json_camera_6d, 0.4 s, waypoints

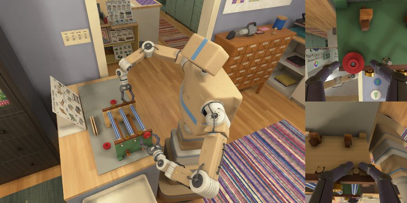R -179 8 1380, 19 94 27, 90 -28 33, 12, tips 0 -14 146, 0 14 146. L -34 230 1147, -41 -46 78, -91 27 -32, 70, tips 0 40 145, 0 -46 146. Base. Camera 1116, 3 -73 -69
{"right": {"position": [-0.179, 0.008, 1.380], "rotation": [-0.385, -0.180, 0.905, 0.903, -0.279, 0.328], "gripper": 0.012, "thumb": [0.000, -0.014, 0.146], "index": [0.000, 0.014, 0.146]}, "left": {"position": [-0.034, 0.230, 1.147], "rotation": [0.066, 0.843, 0.534, -0.909, 0.272, -0.316], "gripper": 0.070, "thumb": [0.000, 0.040, 0.145], "index": [0.000, -0.046, 0.146]}, "base": [0.000, 0.000, 0.000]}

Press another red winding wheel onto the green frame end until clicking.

{"right": {"position": [-0.183, -0.020, 1.378], "rotation": [-0.384, -0.188, 0.904, 0.905, -0.272, 0.328], "gripper": 0.012, "thumb": [0.000, -0.015, 0.147], "index": [0.000, 0.014, 0.146]}, "left": {"position": [-0.024, 0.244, 1.124], "rotation": [0.067, 0.843, 0.534, -0.909, 0.272, -0.316], "gripper": 0.066, "thumb": [0.000, 0.041, 0.146], "index": [0.000, -0.041, 0.146]}, "base": [0.000, 0.000, 0.000]}
